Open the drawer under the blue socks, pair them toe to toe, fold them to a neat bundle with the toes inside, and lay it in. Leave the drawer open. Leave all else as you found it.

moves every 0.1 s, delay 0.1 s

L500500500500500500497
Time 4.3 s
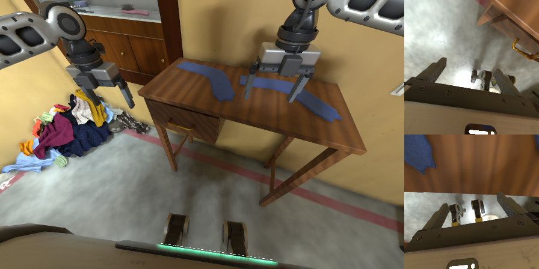C551 R547560330500600500599500488110e601515283 L428573341500600500599500488110e385528284

L503502500500498498500
L508505500499495496491
L514509499498490492500
L522513499498485488491
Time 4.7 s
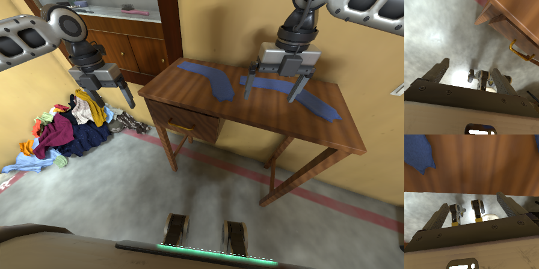C551 R547560330500600500599500488110e601515283 L431575341504600499600495494098e385528284

L527515500498481485500
L530517500498480483491
L531517500498479483500
L530517500497479483491
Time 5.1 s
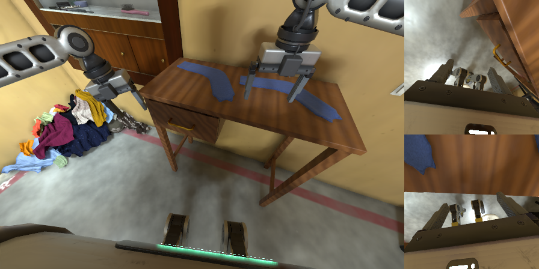C551 R547560330500600500599500488110e601515283 L443582341528596500594473522080e384532283

L530516501497480482500
L530516502498479482491
L530516502498479483500
L529516502498479483491
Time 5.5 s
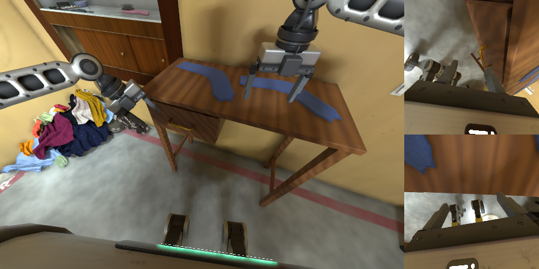C551 R547560330500600500599500488110e601515283 L456589341551586509571452551062e383537281

L528515502498480483500e498508495
L526515502498481484497e499506497
L521512502498484487500
L515508501498489491500
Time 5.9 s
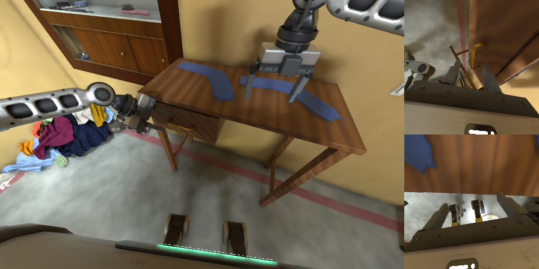C551 R547560330500600500599500488110e601515283 L468596342565572523540441570050e383541279

L508504501500494495500
L503502500500498498500
L500500500
hold
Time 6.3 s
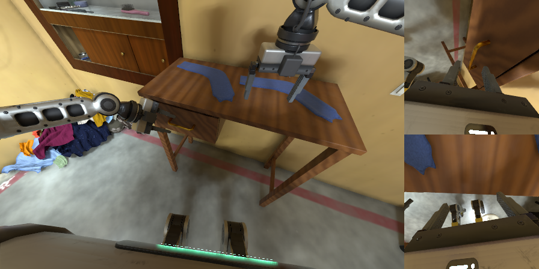C551 R547560330500600500599500488110e601515283 L471598342568568528530440574050e383543279

L500500500500500500495
L503503501
L507507503500500500492
L511511505
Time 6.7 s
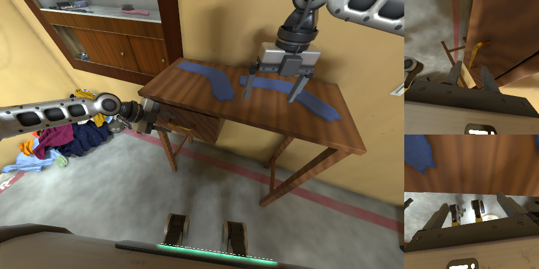C551 R547560330500600500599500488110e601515283 L472599343568568528530440574037e383543279

L513513506500500500494
L512513506
L511512505501500500468
L510510504
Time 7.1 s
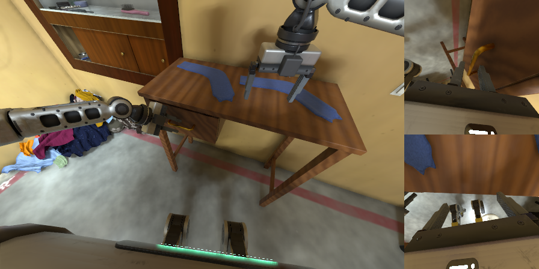C551 R547560330500600500599500488110e601515283 L477604345568568528530440574017e387546284

L509509503
L510510504
L511512504
L509510502
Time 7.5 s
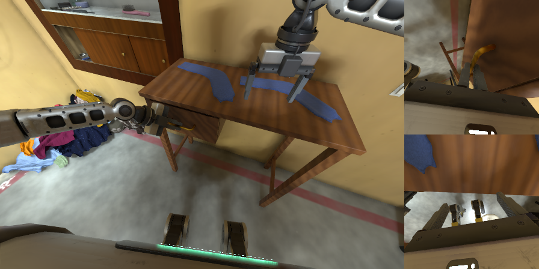C551 R547559330500600500599500488110e601515284 L479605346568567529529439573010e389547286

R502501501 L506505499
L503504495498502501500
R500500501 L499503489497503501500
L495503477497503501500
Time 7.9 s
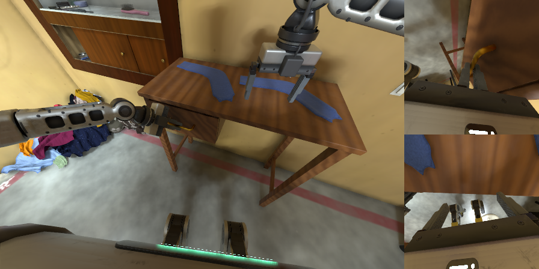C551 R548560330500600500599500488110e601515283 L478605345568568529530439574010e388547285

L489502464
R499499499 L486502456
L484502455
L484501454
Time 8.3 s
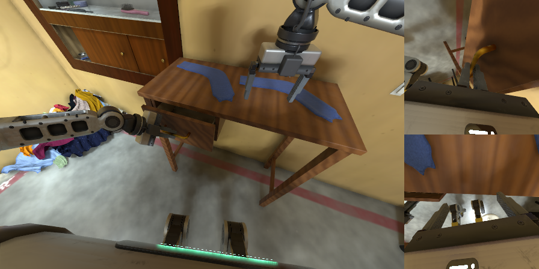C551 R547560330500600500599500488110e601515283 L473605333568568528530440574010e382545277

L484501454
L484500454
L483500455
L483499455499501501500
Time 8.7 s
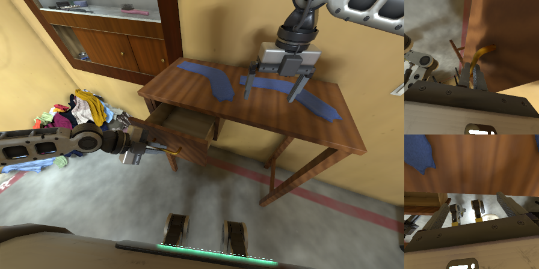C551 R547560330500600500599500488110e601515283 L466605315568568527530440574010e375539264

L483499455
L483499457
L484498459
L486498465
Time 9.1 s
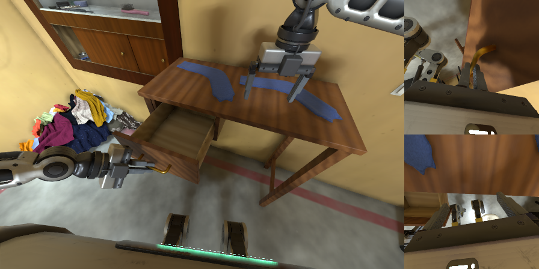C551 R547560330500600500599500488110e601515283 L459605298568568527530440574010e371531249

L490498475
L494498484
hold
hold
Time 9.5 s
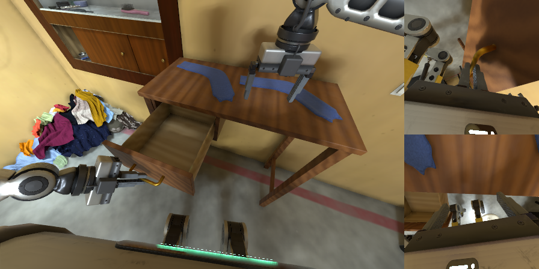C551 R547560330500600500599500488110e601515283 L455605290568568527530440574010e371525242

R500500499500500500495 L498498496499501501526
R498500499500502500500 L498497496
R496500498500505500489 L498496496500501501522
R493500496500508500500 L499497495498501500500
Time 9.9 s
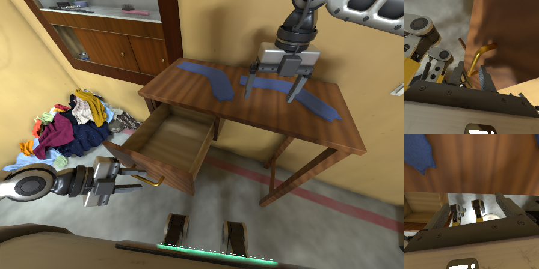C551 R547560330500600500599500486094e601515283 L455604289568569526531441575040e371524241

R490500494500511500487 L499496493496502499500
R488500494500513500500 L495488493493503498500
R487500494500514500488 L490479494491505497500
R487500494500514500500 L484471498491507499500
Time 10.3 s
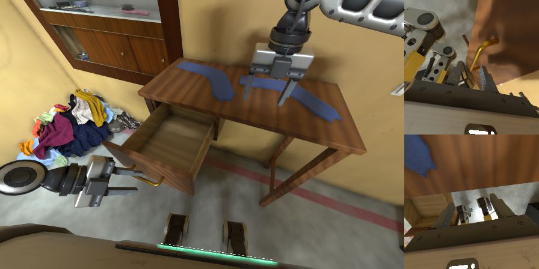C551 R542560328500600500595500469069e600514284 L453600286570569518533447578040e371521237

R488500494500514500487 L479466503492509503503
R488500493500514500500 L474464508495512509500
R487500493500514500489 L471463512498514514500
R487500494500514500500 L471464515500515516500
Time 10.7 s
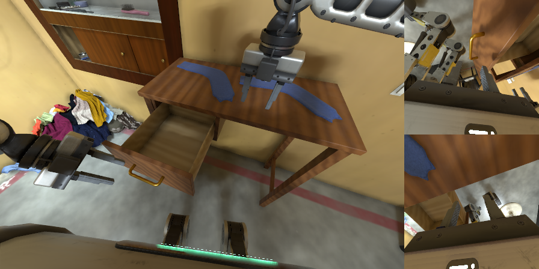C551 R537560325500600500586500449045e597513286 L443585288565576501549457576043e372518230

R488500494500513500495 L473468519502517516500
R492500496500509500500 L480475526507518515500
R495500497500506500500 L489483534512520513500
R497500498 L494488538514521512500
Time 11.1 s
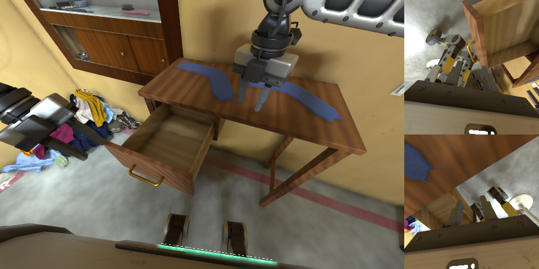C551 R532560323500600500576500435040e595512287 L433572298545589493575467556043e371522238

L495489540514522512500
L496489540515522512500
L496489540516521512497
L496488541515521511500e509508534
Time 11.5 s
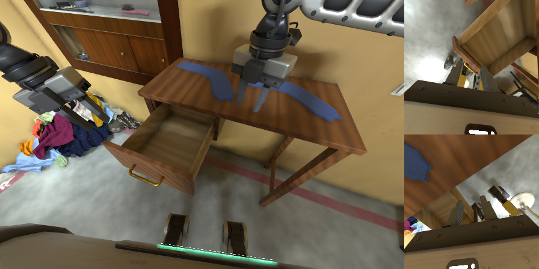C551 R532560322500600500575500434040e594512287 L431567316527596502594473520043e373530257

L497488541515522511500
L497488541515522512500
L497488540515521512500
L497490533513517509500
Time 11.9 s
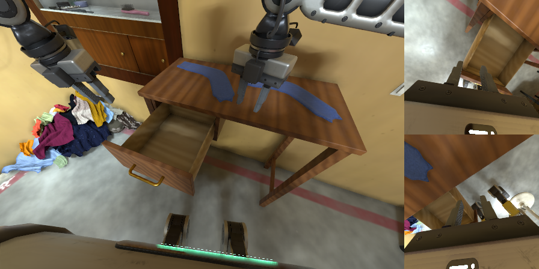C551 R532560322500600500575500434040e594512287 L430561334513598517598490483040e378534272

L498492523509513507500
L499496512505507504500
L500499504
hold
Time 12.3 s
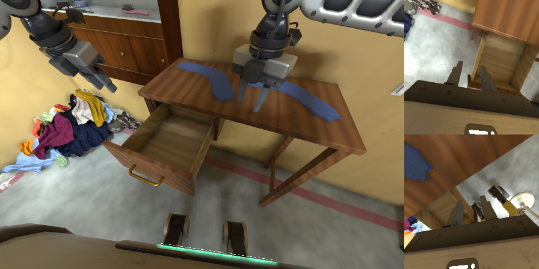C551 R532560322500600500575500434040e594512287 L429558343509596527594501467040e381534278

hold
B500500498
B498500490
B496500479
R501500500 L501500500 B494500467
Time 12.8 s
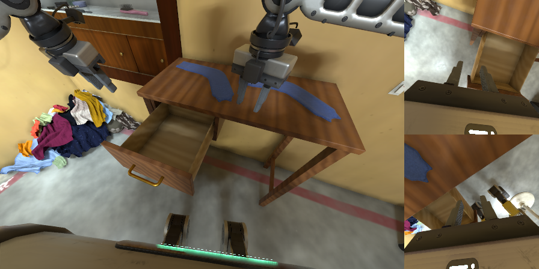C551 R532560322500600500575500434040e594512287 L429559342509596527594501467040e381534277

R501500500500501501500 B492500456
L501500501 B489501446
R500500499500500500500 B488501439
B487501433
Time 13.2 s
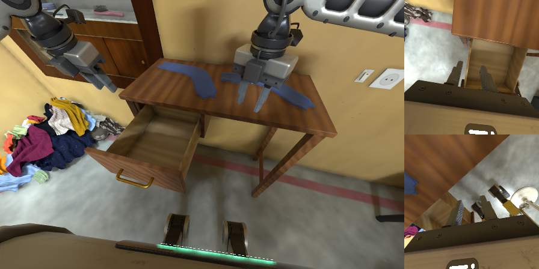C551 R532560322500600500574500433040e595512287 L429559343509596527595501467040e381534278

B487501428
R501500500 L501500500 B486501425
B486501424
B486501425
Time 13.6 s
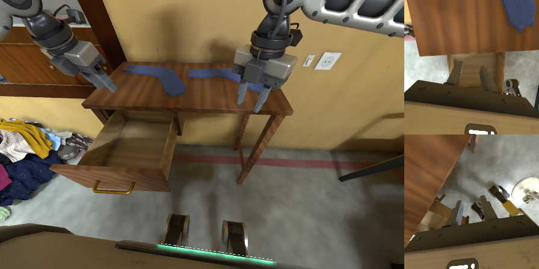C551 R532560322500600500575500433040e595512287 L429559343509596527595501467040e381534278

B486501428
B487501433
B489500440
B490500448
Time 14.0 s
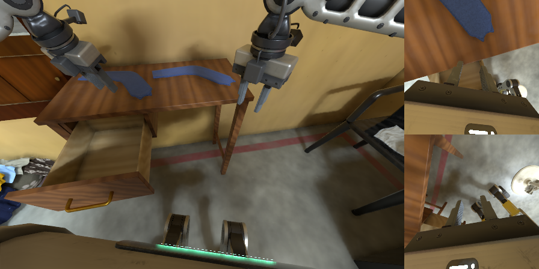C551 R532560322500600500575500433040e595512287 L429559343509596527595501467040e381534278

B492500457
R499500500 L499500499 B494501467
B496500478
L499500500 B499500490
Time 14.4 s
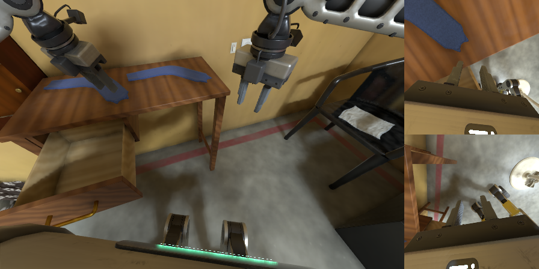C551 R532560322500600500575500433040e595512287 L429559343508596527595501467040e381534278

R499500500 L499500499 B505500499
B516500501
B529500500
B542500500
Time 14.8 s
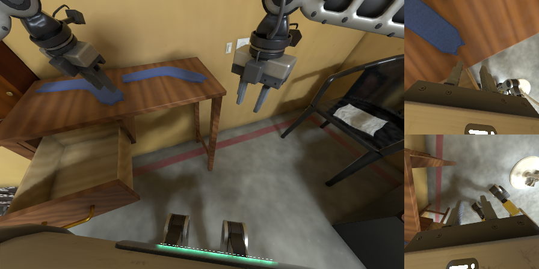C551 R532560322500600500575500433040e595512288 L429558343509596527595501467040e381534278

B551500500
B557500500
L500500501 B561500500
B561500500
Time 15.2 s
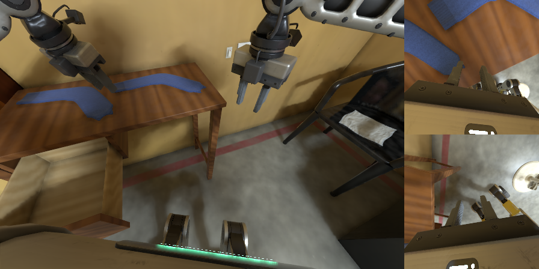C551 R532560322500600500575500433040e594512287 L429559342509596527595501467040e381534278

B559500500
B553500500
B545500500
B534500499
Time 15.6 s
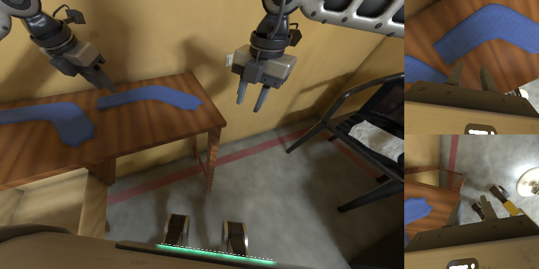C551 R532560322500600500575500433040e594512287 L429559343509596527595501467040e381534277

B522500499
B509500501
R500499499 B502500506
B502500516
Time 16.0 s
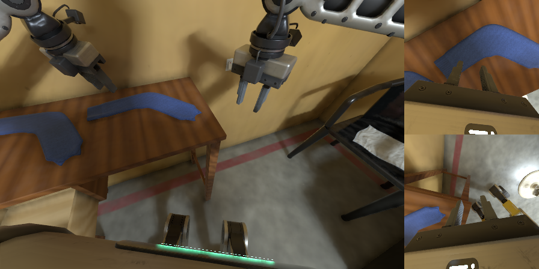C551 R532560322500600500575500433040e594512287 L429559342509596527595501467040e381534277

B505500529
R499500501 L499501500 B508500541
L499500499 B510500551
B511501559
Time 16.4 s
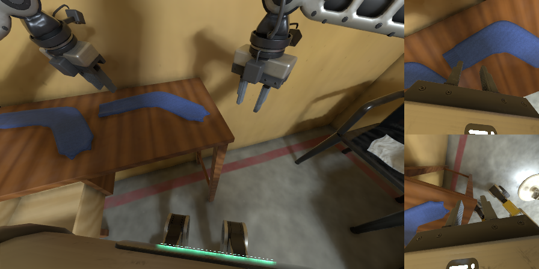C551 R532560322500600500575500433040e594512287 L429559342509596527595501467040e381534277

L499500500 B512501566
R499500500500499500500 B513501572
B514501575
B514501575
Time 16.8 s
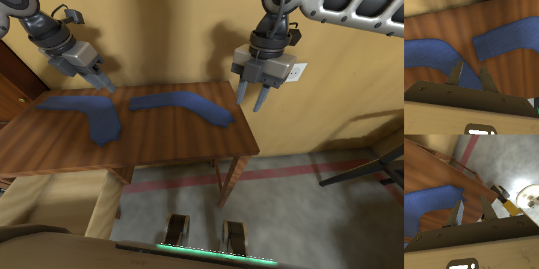C551 R531560322500600500575500434040e594512288 L429558342509596527595501467040e381534277

B514501573
B513501570
B512500564
B510500556
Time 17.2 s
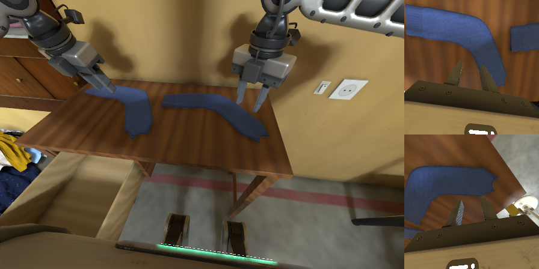C551 R531560322500600500575500434040e594512287 L429559342509596527595501467040e381534277

B508500547
B507501537
R501500500 L501500500 B505500525
B502500512
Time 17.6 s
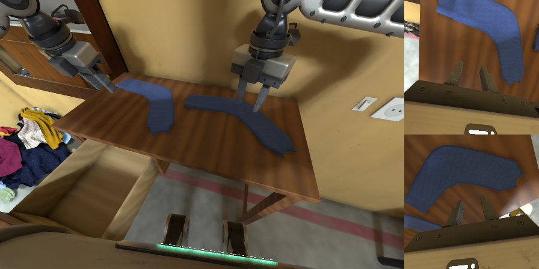C551 R531560322500600500575500434040e594512288 L429559342509596527594501467040e381534277

R502500499500501500500 L502499500
hold
R500500500
hold
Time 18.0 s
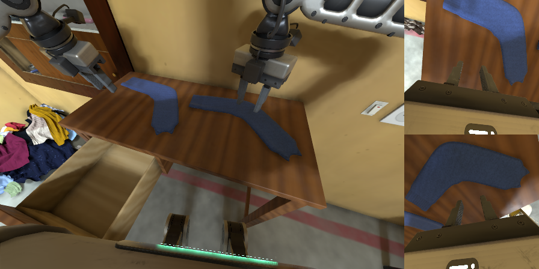C551 R532560322500600500575500433040e594512287 L429558342509596527594501467040e381534278

hold
R490502499500503500500 L499502508501500500500
R479504499500507500500 L497504518502501499500
R465507499500511500500 L494508529502502499500
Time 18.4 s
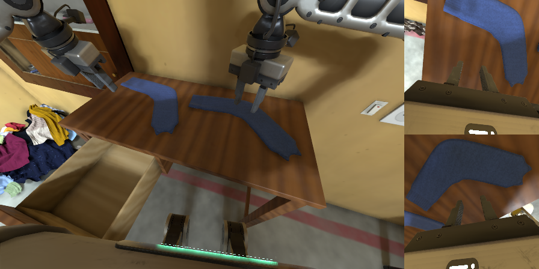C551 R529560322500600500572500431040e593512288 L429559345509596528594501467040e381534278

R453509498500515500500 L493509538503502499500
R448510497500516500500 L493510542504502498500
R447510497500517500500 L492511543504503498500
R447510498500517501500 L492510543505503499500
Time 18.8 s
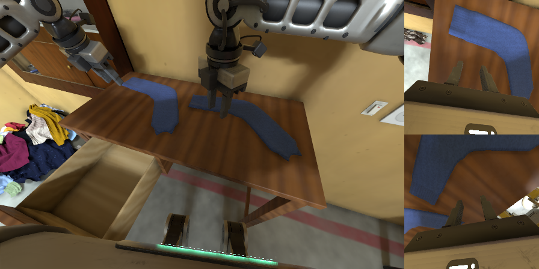C551 R508564321501600500555499417040e578512295 L426563362512594532593500464040e386537284

R447511498501517501500 L492510543505502499500
R449511497501516500500 L493510542504502498500
R452512497500515500497 L493512540504502498497
R459515498500513501497 L494514534504502499500
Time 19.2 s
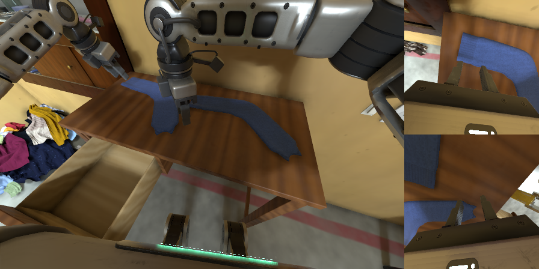C551 R485569320501600500532500405040e557513299 L423568380516592536592499460038e394539293

R468517499501510501500 L495516527504501500500
R479514499501507500500 L497514519
R487510499500504500500 L498511511501500499500
R494505500 L499505505
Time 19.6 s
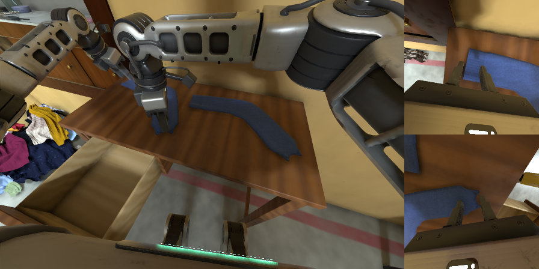C551 R473575320501600500519500402037e542517299 L421574390518590539591500459037e401540299

L499501502501500500500
R500500500
hold
L500501500
R500504500501502500500 L499504500499501499500
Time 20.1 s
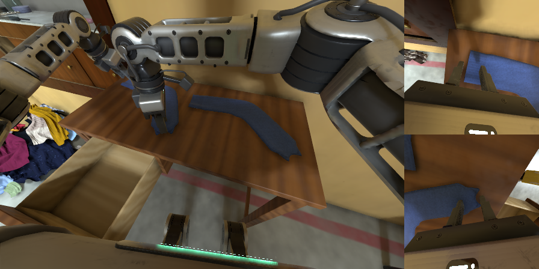C551 R472576320500600500518500402037e540518298 L421575391518590540591500459037e402541299

R499508500502503501500 L497507500499503498500
R499509500502502501500 L498507500
R500509500501501500500 L501506502
R501508500 L502505502
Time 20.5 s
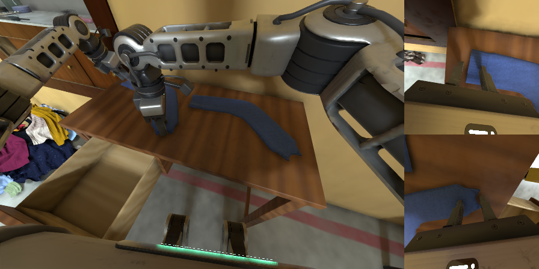C551 R471579320499600502515502401037e541519299 L420578391521590538590498456037e402541300

R501507500 L501503502
L500502501
R500506500499500499492 L500503501500500500492
R500505501 L501503500
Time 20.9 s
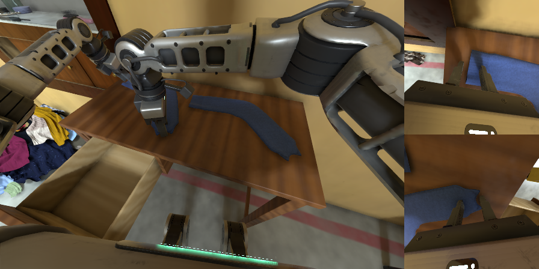C551 R471580320499600503515504401037e541519299 L420579392521590539590498456037e403542300

R500505502498500500490 L503503499499500500482
R500504504 L504503499
R500504504499500500491 L504503499500500500491
R499504505 L504504498500500500500
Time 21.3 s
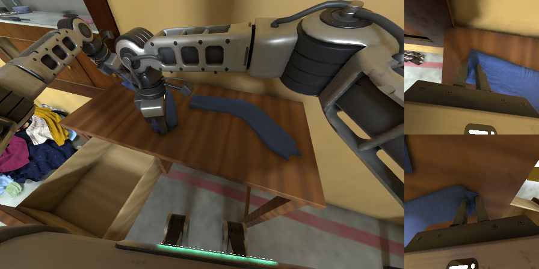C551 R471580321499600503515503401019e541519299 L421579392521590538590498456019e403542300

R499504505499500499495 L504504498499500500495
R500504505499500499495 L505505498499500500495
R500504505 L505505499
hold
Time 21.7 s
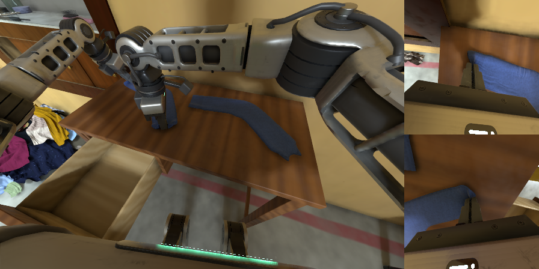C551 R471580323500600502515502401003e539520299 L423579391521590539590498456003e402543300

hold
L501505500499500500490
hold
hold
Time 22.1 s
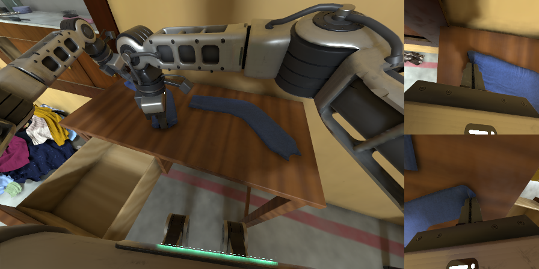C551 R471580324500600502515502401003e539520299 L424579391521590539590498457003e402543300

R500499501 L501500500
R501492501 L502493500
R504479500 L504479499
R508468499500499501500 L507467498500500501500
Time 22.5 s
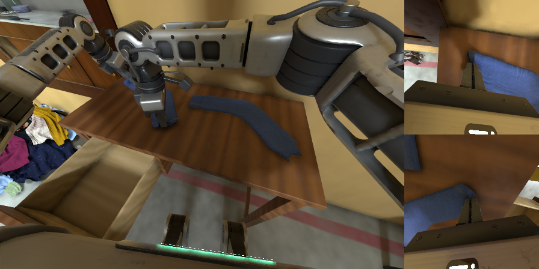C551 R471577323500600502515502401003e539519298 L424576391521590538590497457003e402542300

R514461499 L512461497499499501500
R520460499499498501500 L518460496
R527462498499497501500 L523462494499498501500
R533467497499497501500 L528468493498497501500
